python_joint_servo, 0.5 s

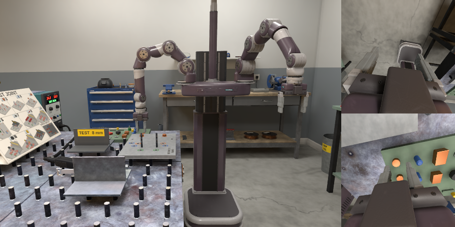R joints 85 43 48 89 -41 0 -44, 88 -492 70, 0 -1 -100, 0 -100 1, 40. L joints 12 38 16 82 0 44 -12, 510 283 279, 0 0 -100, 0 -100 0, 94. Torso joints 812. Base. Camera 1580 -249 481, -98 -3 -19, -3 100 -2
right.servo_j([1.482, 0.746, 0.841, 1.550, -0.715, -0.004, -0.768])
right.gripper.move(0.040)
left.servo_j([0.209, 0.666, 0.281, 1.433, 0.001, 0.762, -0.209])
left.gripper.move(0.094)
torso.move(0.812)
base.move(0.000, 0.000, 0.000)

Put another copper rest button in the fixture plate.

right.servo_j([1.475, 0.773, 0.998, 1.365, -0.709, -0.004, -0.767])
